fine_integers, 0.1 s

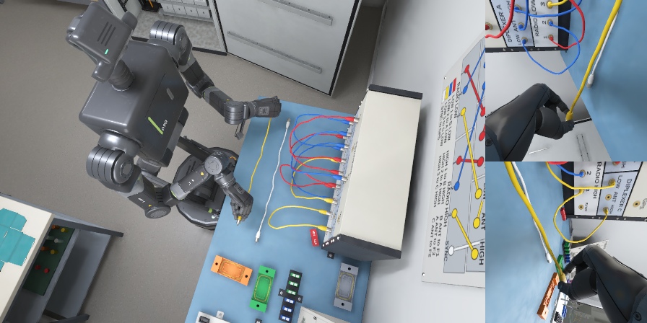R 349 -224 87, 3 -77 -64, 100 0 5, 3, tips 14 34 125, 16 58 126, 7 45 64, -10 42 57, -22 41 52. L 349 253 86, 4 77 -64, -100 0 -5, 3, tips 13 -34 125, 16 -58 126, 7 -45 64, -10 -43 57, -22 -41 52. Base. Camera 529 -346 1150, -21 29 -93, 95 29 -12
34922,-22363,8656,17113,16647,-7479,253,1421,3392,12456,1628,5810,12565,662,4480,6441,-1042,4244,5681,-2186,4142,5178,34876,25339,8573,-17044,16697,7422,267,1339,-3390,12470,1575,-5809,12558,685,-4505,6443,-1033,-4275,5657,-2163,-4110,5171,0,0,0

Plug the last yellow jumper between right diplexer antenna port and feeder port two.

35506,-22147,9220,16779,16897,-7311,0,1581,4306,12218,1752,4932,12292,660,4481,6455,-1060,4270,5657,-2145,4133,5150,35449,25150,9230,-16795,16885,7292,0,1517,-4317,12194,1675,-4992,12374,682,-4501,6448,-1055,-4305,5642,-2119,-4108,5193,-1,1,0
